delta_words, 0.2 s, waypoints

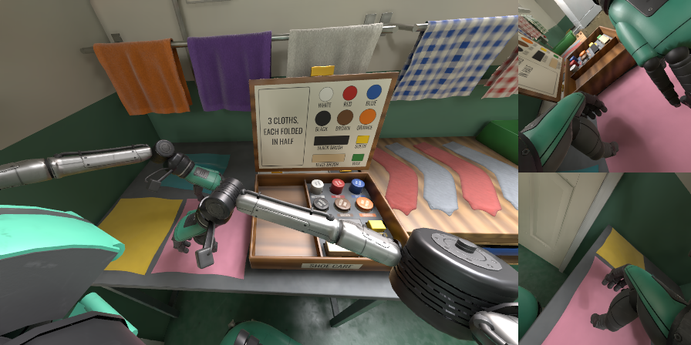R -184 444 201, -1 100 1, -100 -1 6, 59, tips 15 10 125, 21 84 126, 4 84 125, -12 85 121, -27 83 111. L -174 453 360, 2 100 0, -100 2 7, 60, tips 15 -9 124, 21 -84 125, 4 -84 125, -13 -85 122, -28 -87 110. Base. Head 26 35. Camera 491, -4 67 74, 100 6 0

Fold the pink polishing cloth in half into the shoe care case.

R down 2 away 1 tipaway 0t500499500i500500500m500501500r500500500l499504498 L right 1 down 1 near 1 close 1t500499500i500500500m500500500r500500500l500500500 B500500500
